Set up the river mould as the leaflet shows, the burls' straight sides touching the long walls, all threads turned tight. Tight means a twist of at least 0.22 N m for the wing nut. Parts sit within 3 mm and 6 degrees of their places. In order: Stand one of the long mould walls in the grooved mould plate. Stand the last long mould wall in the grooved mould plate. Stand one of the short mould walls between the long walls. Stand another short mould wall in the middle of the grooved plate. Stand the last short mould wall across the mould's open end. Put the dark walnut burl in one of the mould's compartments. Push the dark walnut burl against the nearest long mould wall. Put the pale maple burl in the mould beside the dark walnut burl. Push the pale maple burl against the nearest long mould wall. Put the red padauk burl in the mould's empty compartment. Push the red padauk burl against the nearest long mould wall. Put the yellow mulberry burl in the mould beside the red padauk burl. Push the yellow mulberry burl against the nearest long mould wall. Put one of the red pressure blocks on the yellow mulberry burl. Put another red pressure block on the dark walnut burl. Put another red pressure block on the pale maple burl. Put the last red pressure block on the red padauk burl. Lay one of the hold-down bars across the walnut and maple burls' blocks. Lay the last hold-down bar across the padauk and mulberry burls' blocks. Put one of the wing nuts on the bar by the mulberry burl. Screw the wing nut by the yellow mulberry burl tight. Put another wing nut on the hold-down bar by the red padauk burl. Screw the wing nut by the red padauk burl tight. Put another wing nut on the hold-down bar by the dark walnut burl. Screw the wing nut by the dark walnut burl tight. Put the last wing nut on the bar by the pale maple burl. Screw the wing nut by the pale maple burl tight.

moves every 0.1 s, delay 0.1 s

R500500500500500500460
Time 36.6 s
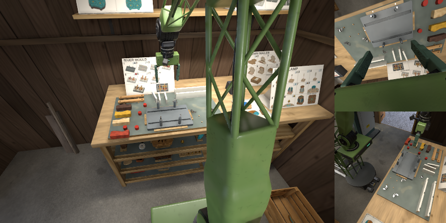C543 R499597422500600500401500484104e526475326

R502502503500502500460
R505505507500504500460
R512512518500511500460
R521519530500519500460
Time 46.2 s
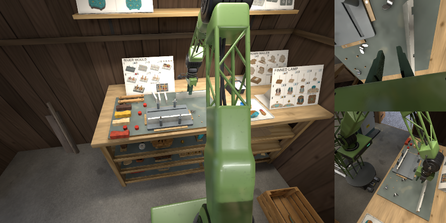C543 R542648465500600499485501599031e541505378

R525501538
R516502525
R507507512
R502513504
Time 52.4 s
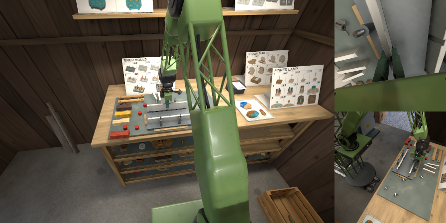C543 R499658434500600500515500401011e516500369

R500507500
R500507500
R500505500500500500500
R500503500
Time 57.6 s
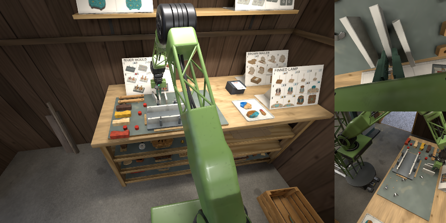C543 R483663475500600500401500485011e506524392

R497455488
R493450473
R490452458
R488456447
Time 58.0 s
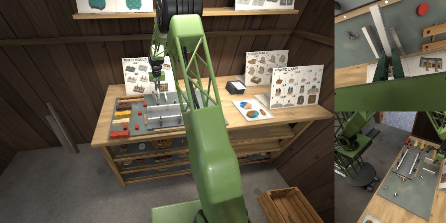C543 R481644468500600500401500484011e508513382

R486468441
R485483439
R486497440
R486506441
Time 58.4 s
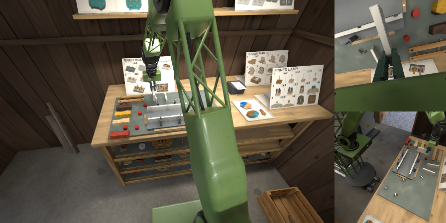C543 R475633443500600501401500485011e507497361

R488517450
R492529465
R496531480
R498521492
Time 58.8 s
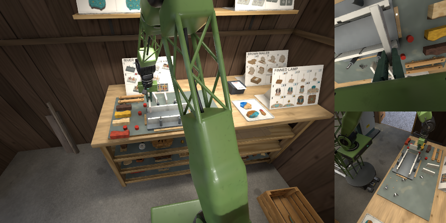C543 R471642424501600500401501485011e503492353

R499510498
R500504500
hold
hold
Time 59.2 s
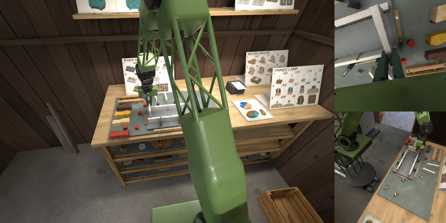C543 R470646423500600500401500485011e501494355

hold
R500503500
R501506500
R501509500
R501510500
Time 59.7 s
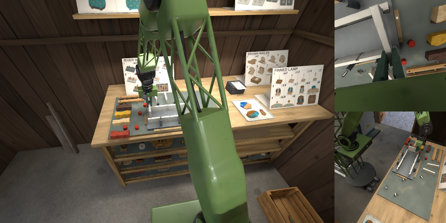C543 R470647423500600500401500485011e501495356

R500511500
R500511500
R500512500
R500513499
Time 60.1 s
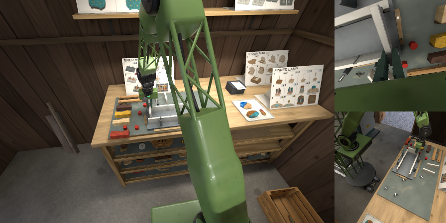C543 R471652423500600500401500485011e500497359

R500513500
R500513500
R500512500
R500510500
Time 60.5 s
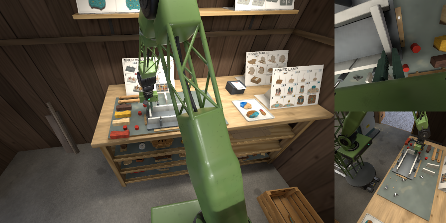C543 R471657423500600500401500485011e498500362

R500507500
R500504500
hold
hold
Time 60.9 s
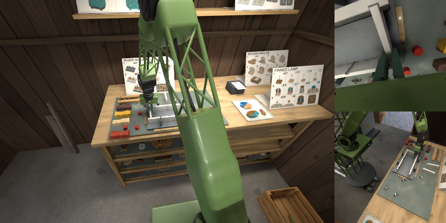C543 R471661423500600500401500485010e497502364

R500500500500501500513
hold
hold
hold
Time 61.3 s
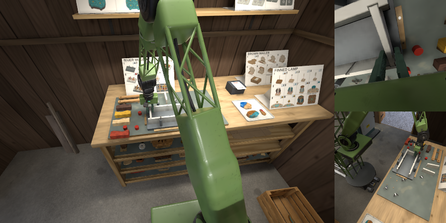C543 R471661423500600500401500485024e497502364

R500494500
R500483500
R501476505500499501508
R501476513500498501500
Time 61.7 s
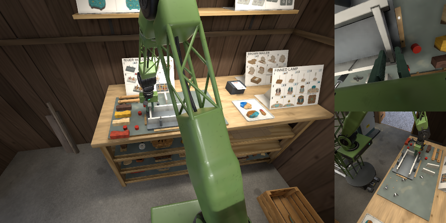C543 R471656423500600500401500485024e498500362

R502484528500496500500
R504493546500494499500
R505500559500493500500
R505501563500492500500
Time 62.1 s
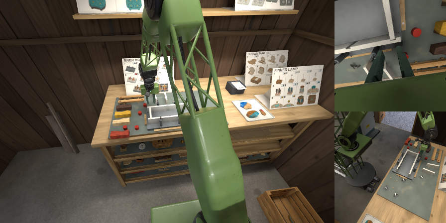C543 R472650438500600500402500478032e501500364

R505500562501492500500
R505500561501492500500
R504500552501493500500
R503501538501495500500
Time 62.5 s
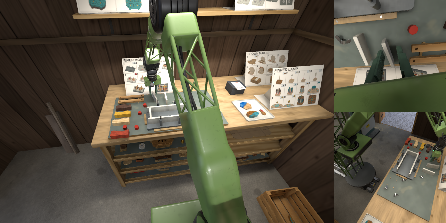C543 R474650464500600500406500467032e503512378

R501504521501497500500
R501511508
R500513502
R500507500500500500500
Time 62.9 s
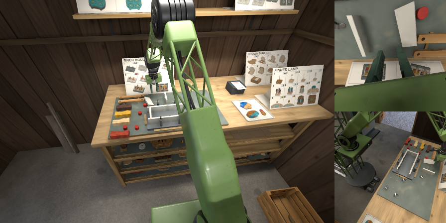C543 R475653472500600500407500463032e503518385

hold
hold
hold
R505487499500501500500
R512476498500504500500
